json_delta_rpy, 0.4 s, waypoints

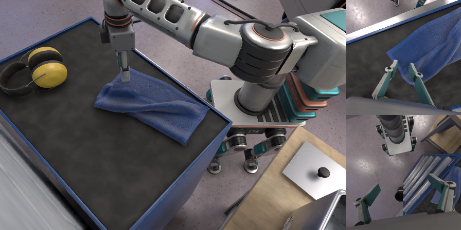R 342 12 1183, 0 0 -100, 0 100 0, 144. L 668 235 1018, 0 0 -100, -26 97 0, 38. Camera 600 775 1596, -11 -54 -83, -99 5 10

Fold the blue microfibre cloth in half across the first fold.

{"right": {"position": {"x": 0.0, "y": 0.0, "z": -0.1}}, "left": {"position": {"x": 13.0, "y": 16.5, "z": -8.2}, "rotation": {"roll": 2.1, "pitch": 0.4, "yaw": -3.0}, "grip": 0.24}}
